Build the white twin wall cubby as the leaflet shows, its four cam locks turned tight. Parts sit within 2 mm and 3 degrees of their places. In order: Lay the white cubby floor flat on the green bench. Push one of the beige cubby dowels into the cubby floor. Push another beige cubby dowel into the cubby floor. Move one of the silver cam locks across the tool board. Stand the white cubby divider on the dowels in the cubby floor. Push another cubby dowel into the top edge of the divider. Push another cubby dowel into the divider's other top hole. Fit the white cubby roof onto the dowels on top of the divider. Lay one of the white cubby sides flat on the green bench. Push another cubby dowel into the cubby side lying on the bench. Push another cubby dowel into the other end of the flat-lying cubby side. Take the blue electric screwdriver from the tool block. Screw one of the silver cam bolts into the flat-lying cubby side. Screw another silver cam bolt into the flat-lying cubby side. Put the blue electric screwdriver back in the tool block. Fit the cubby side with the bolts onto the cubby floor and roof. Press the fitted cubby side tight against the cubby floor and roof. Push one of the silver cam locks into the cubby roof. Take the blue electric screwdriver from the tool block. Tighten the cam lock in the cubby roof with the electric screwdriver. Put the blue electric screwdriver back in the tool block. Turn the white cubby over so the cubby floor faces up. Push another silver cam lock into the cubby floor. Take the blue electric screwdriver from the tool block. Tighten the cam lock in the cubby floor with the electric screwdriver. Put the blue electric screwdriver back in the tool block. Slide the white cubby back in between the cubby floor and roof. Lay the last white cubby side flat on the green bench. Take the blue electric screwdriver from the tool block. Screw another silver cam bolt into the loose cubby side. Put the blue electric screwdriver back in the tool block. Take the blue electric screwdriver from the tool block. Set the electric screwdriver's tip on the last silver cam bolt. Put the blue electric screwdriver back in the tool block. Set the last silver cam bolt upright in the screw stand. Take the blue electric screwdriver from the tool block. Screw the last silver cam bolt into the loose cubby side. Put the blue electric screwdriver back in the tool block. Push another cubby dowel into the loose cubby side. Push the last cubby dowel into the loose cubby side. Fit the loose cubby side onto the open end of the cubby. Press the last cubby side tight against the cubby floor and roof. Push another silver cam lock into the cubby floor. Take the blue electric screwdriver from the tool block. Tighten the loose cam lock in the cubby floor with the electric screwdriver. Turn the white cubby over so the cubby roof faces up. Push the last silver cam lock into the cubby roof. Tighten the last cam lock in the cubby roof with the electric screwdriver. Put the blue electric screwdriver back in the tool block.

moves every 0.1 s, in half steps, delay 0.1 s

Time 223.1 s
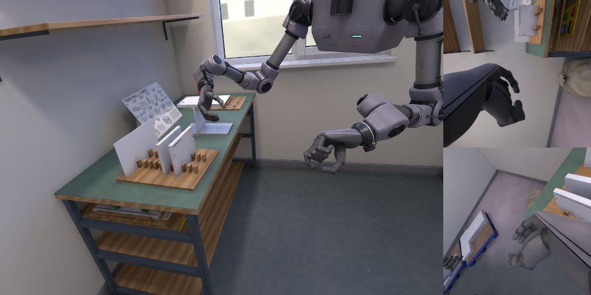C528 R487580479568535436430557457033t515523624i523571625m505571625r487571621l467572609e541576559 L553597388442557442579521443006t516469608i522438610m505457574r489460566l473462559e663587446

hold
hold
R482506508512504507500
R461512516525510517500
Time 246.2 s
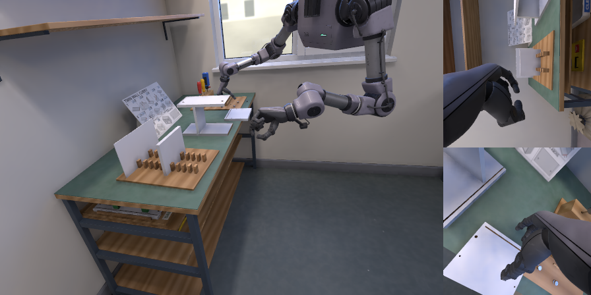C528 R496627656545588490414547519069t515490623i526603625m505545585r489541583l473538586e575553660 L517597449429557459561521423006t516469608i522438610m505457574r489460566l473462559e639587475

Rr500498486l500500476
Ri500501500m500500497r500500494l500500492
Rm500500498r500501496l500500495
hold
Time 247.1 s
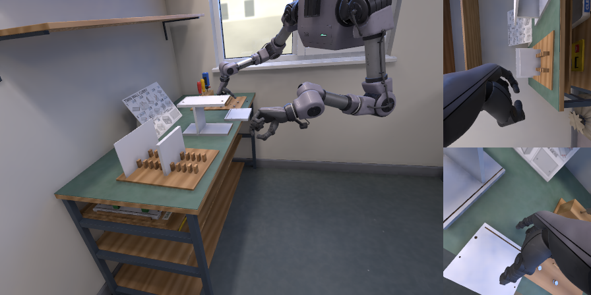C528 R493623655541591490413542525065t515492624i525601625m505543574r489540566l473537559e575552661 L517597449429557459561521423006t516469608i522438610m505457574r489460566l473462559e639587475

R443432481512524524500t500512497i499490499
R446434480512524524500t500512491i499490494
R446434480512522524500t500512487i499489489
R444434479512522524500t500510487i499490486
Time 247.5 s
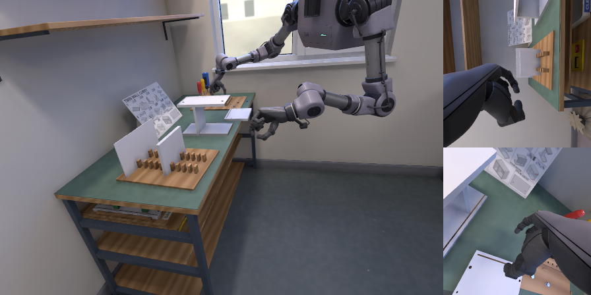C528 R480609651522597492413523543041t515509619i524586622m505543574r489540566l473537559e572553659 L517597449429557459561521424006t516469608i522438610m505457574r489460566l473462559e639587475

R444434479512524524500t500510492i499490490
R446436478511524522500t500510497i499491495
R448440479511522520500t500510499i499490498
R467464486507514514500t500510500i499490500
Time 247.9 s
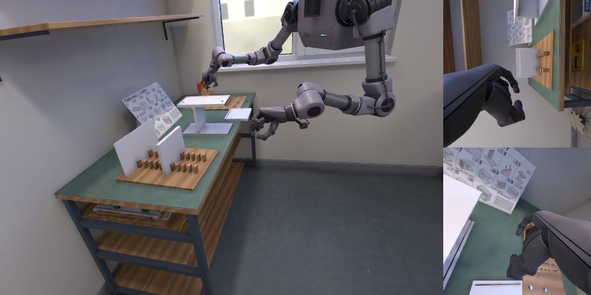C528 R467595647504600498419505559022t515521609i523573610m505543574r489540566l473537559e564563648 L517597449429557459561521424006t516469608i522438610m505457574r489460566l473462559e639588475

R489490495t501505500i500498500
Rt501502499i500496498m500500499r500500499l500500499
Rt500493500i500498500m500500501r500499500l500500501
Rt500496500i500495500m500500501r500499500l500500501
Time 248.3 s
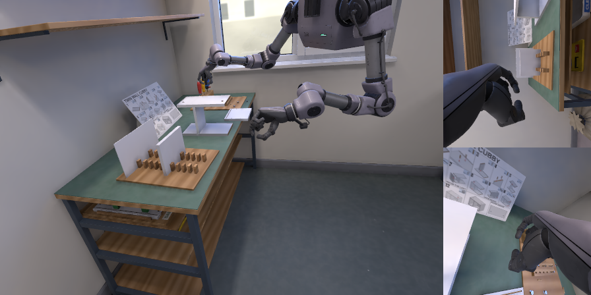C528 R464592646500600500422500562012t516528608i523566609m505544574r489540566l473537559e563564646 L517597449429557459561521424006t516469608i522438610m505457574r489460566l473462559e639587475

R500500500t500501500m500500501r500500501l500500501
hold
Rt500505500i500499500
Rt500502499i500498499 B503498496
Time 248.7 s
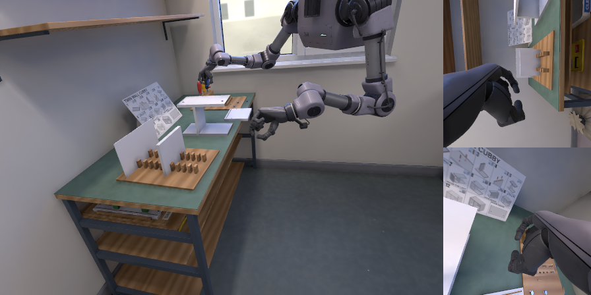C528 R464592646500600500422500562011t516527608i522563610m505543575r489540566l473537560e563564646 L517597449429557459561521423006t516469608i522438610m505457574r489460566l473462559e639587475

Rt501509496i499490495m500500497r500500498l500500498 B510489486
Rt499500500i500500501m500500499r500500499l500500499 B519476471
Rt500500501i500501501 B527465457
Rt499498502i500506503m500500501r500500501l500500501 B533458448
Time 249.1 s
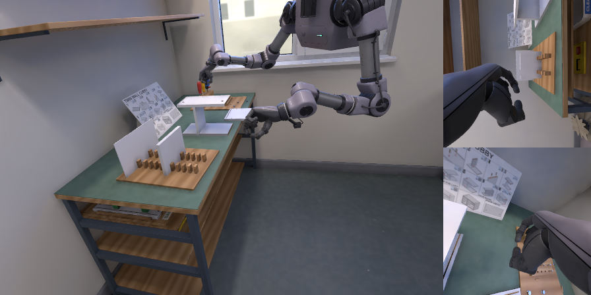C528 R464592659500600500426500567004t516532607i522558608m505543573r489540565l473537559e562564656 L505597460426557464556521420006t516469608i522438610m505457574r489460566l473462559e625587480

Rt500500501m500500501 B535456446
B533458448
B529463455
B521474468
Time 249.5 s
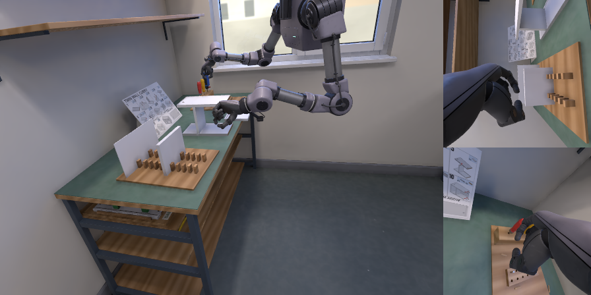C528 R466591697500600500437500578007t515531608i522562610m505543574r489540566l473537560e562564678 L475597493422557476543521412006t516469608i522438610m505457574r489460566l473462559e597588494

B510487484
hold
hold
hold
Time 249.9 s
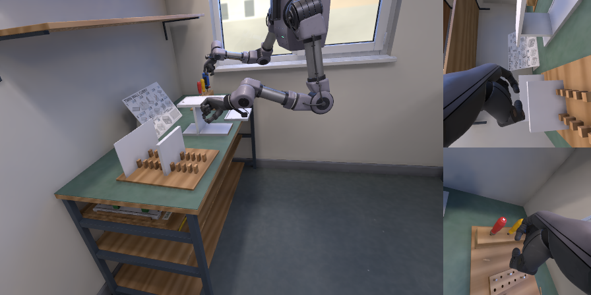C528 R468592707500600499440500580007t515531608i522562610m505543574r489540566l473537560e563564681 L468597503421557479539521410006t516469608i522438610m505457574r489460566l473462559e593588497

hold
hold
hold
R500538500
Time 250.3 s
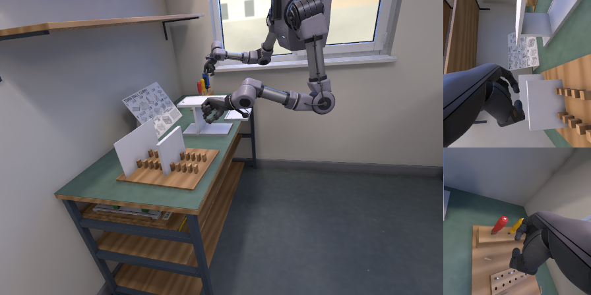C528 R468592706500600500440500580007t515531608i522562610m505543574r489540566l473537560e563564681 L468597503421557479539521410006t516469608i522438610m505457574r489460566l473462559e593587497

R501578503
R502596501
R502592501
R499592502
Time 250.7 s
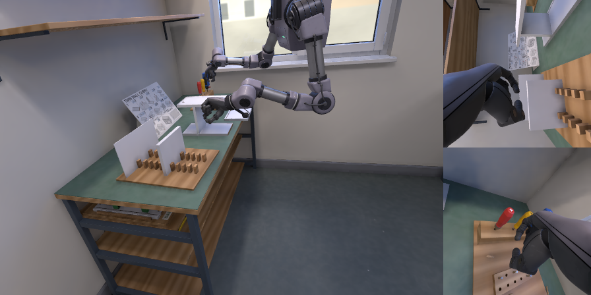C528 R468607707500600499440501580007t515531608i522562610m505543574r489540566l473537560e563571673 L468597503421557479539521410006t516469608i522438610m505457574r489460566l473462559e593588497

R501594503
R502592501
R502592501
R499584502
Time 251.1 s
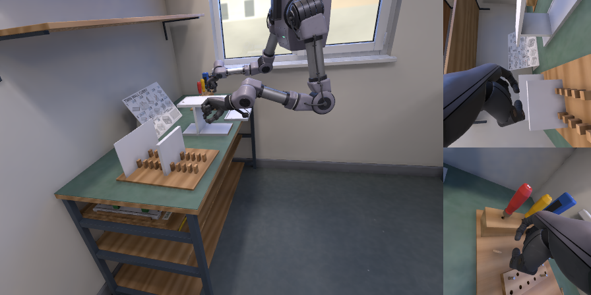C528 R468627707500600499440501580007t515531608i522562610m505543574r489540566l473537560e562576665 L468597503421557479539521410006t516469608i522438610m505457574r489460566l473462559e593588497

R499572502
R502550501
R500528500
R499512502
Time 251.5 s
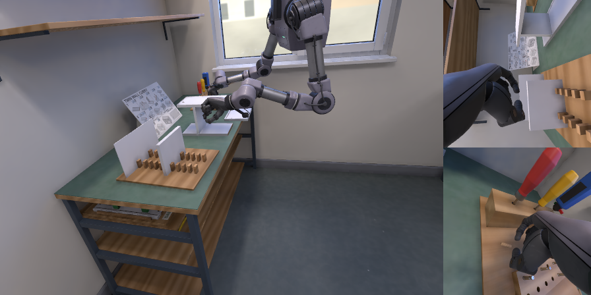C528 R468641707500600499440500580007t515531608i522562610m505543574r489540566l473537560e559578660 L468597503421557479539521410006t516469608i522438610m505457574r489460566l473462559e593587497

hold
hold
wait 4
R502500501
hold
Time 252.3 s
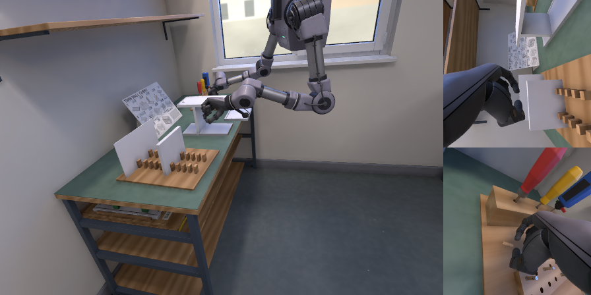C528 R468642708500600500440500580007t515531608i522562610m505543574r489540566l473537560e559578660 L468597503421557479539521410006t516469608i522438610m505457574r489460566l473462559e593587497

hold
hold
R492516508501498498500
R487530516
R486532514
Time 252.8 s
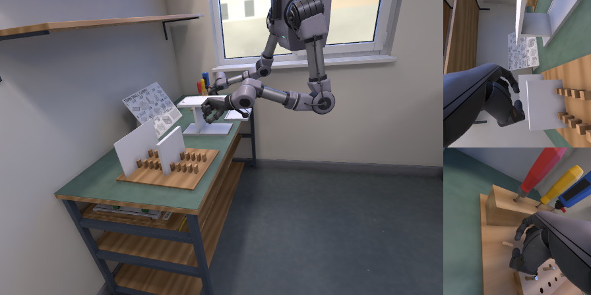C528 R467644709501600500440501580007t515531608i522562610m505543574r489540566l473537560e555578659 L468597503421557479539521410006t516469608i522438610m505457574r489460566l473462559e593587497

R492526508
R499526502
R500522500
R501514498
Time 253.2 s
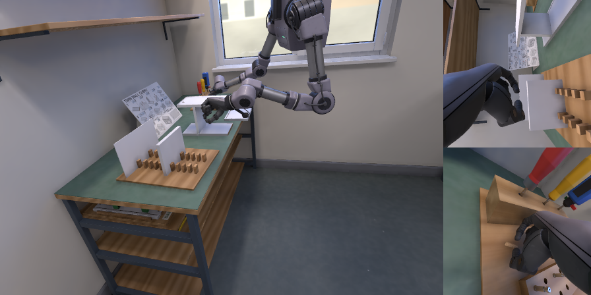C528 R466650710501600500440501580007t515531608i522562610m505543574r489540566l473537560e551578657 L468597503421557479539521410006t516469608i522438610m505457574r489460566l473462559e593587497

hold
R501504498500498500500
hold
R503502499500500500500
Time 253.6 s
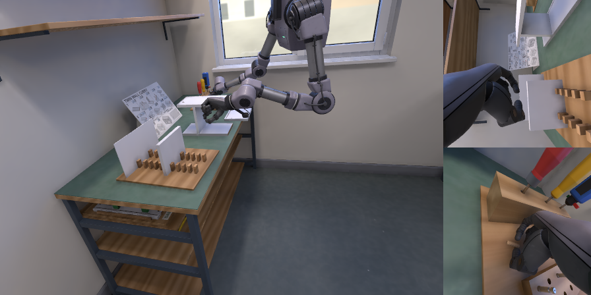C528 R466651711500600500439500579007t515530608i522562609m505543574r489540566l473537560e551578657 L468597503421557479539521410006t516469608i522438610m505457574r489460566l473462559e593587497

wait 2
Rt500502500i500498500
Rt500506500i499495500
Rt500505500
Rt500504500i500495500
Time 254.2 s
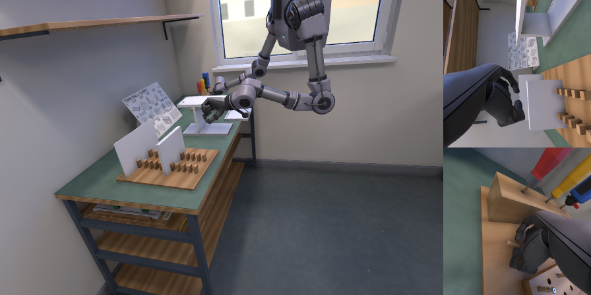C528 R466651711500600500439500579003t515534608i522559610m505543574r489540566l473537560e551578657 L468597503421557479539521410006t516469608i522438610m505457574r489460566l473462559e593587497

Rt500502500i500495500
Rt500502500i500495500
Rt500503500i500495500
Rt500500499i500499499
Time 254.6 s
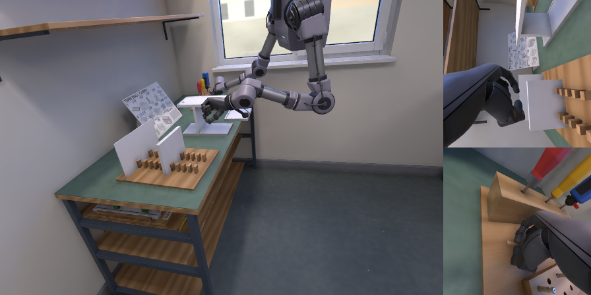C528 R466651711500600500439500579000t515536608i522555610m505543574r489540566l473537560e551578657 L468597503421557479539521410006t516469608i522438610m505457574r489460566l473462559e593587497

R501504498t501503498i500497497m500500498r500500498l500500498
Rt501506496i499494495m500500497r500500497
Rt501507497m500500497l500500497
Ri499493497m500500497r500500497
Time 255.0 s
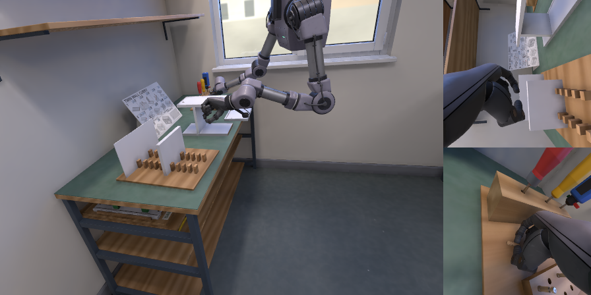C528 R466651710500600500439500579000t515537607i521554608m505543572r489540564l473537558e551578657 L468597503421557479539521410006t516469608i522438610m505457574r489460566l473462559e593587497

Rm500500497r500500497l500500498
Rm500500497l500500498
Rm500500497r500500497l500500498
R500500500m500500497l500500498
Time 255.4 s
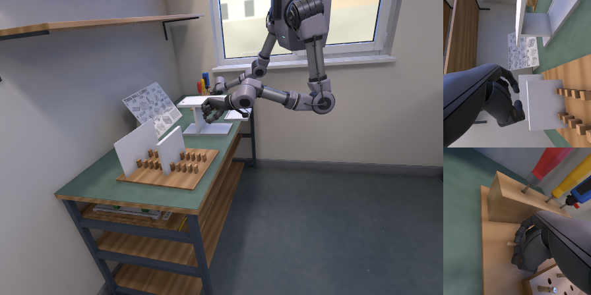C528 R466651710500600500439500579000t515538607i521553609m505544568r489540561l473537555e551578657 L468597503421557479539521410006t516469608i522438610m505457574r489460566l473462559e593587497

R500488500m500500497r500501497l500501498
R500474500
R499464502m500500497r500501498l500501498
R499464502
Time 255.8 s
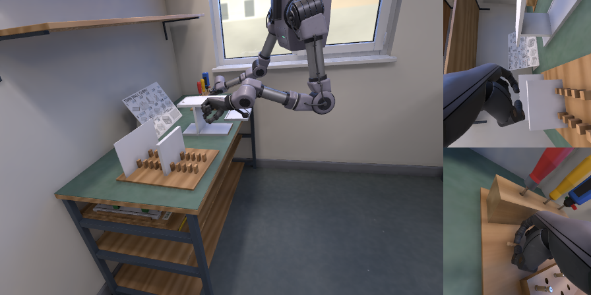C528 R466648710500600500439500579000t515538607i521553609m505544565r488541558l473538553e553578659 L468597503421557479539521410006t516469608i522438610m505457574r489460566l473462559e593587497

R500472500
R500486500m500501499r500501499l500501499
R500494500
hold
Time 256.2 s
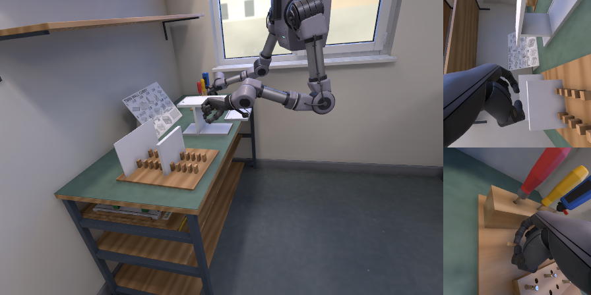C528 R466643710500600500439500579000t515538607i521553609m505544563r488542557l472539552e555577660 L468597503421557479539521410006t516469608i522438610m505457574r489460566l473462559e593587497

hold
hold
hold
R516498487512492498500
R532494474524482495500
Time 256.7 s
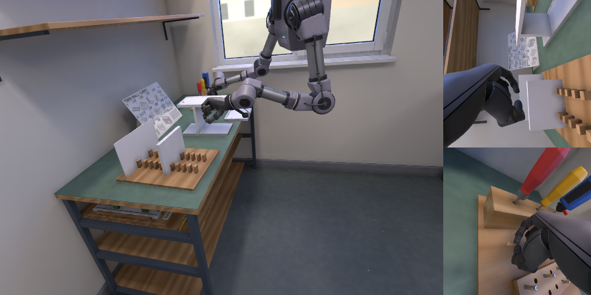C528 R467642710501600503438498578000t515538607i521553609m505545563r488542556l472540551e557578660 L468597503421557479539521410006t516469608i522438610m505457574r489460566l473462559e593587497

R542498466529478493500
R540496467528478494500
R537494468528478494500
R539494468528478494500
